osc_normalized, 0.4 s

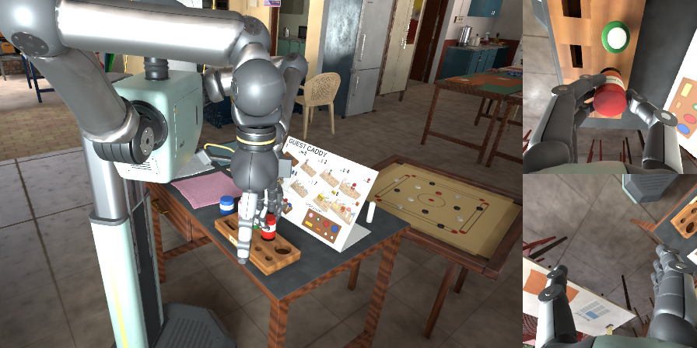R 410 -436 1220, 0 0 -100, 0 100 0, 126, tips 0 -75 145, 23 74 147, 0 74 147, -23 74 147. L 381 50 900, 1 0 -100, 68 73 0, 41, tips 0 31 145, 23 -14 146, 0 -28 146, -23 -21 147. Base. Camera 493 -925 1565, -13 88 -45, 99 17 4

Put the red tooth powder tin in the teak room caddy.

[0.000, 0.000, 0.000, 0.000, 0.000, 0.000, -1.00, 0.000, 0.000, 0.000, 0.000, 0.000, 0.000, 0.000, 0.000, 0.000, 0.000, 0.000, 0.000, -0.005, 0.007, -0.057, 0.000, 0.000, 0.000, 0.57, 0.000, 0.000, 0.000, 0.000, 0.000, 0.000, 0.000, 0.000, 0.000, 0.000, 0.000, 0.000, 0.000, 0.000, 0.000]
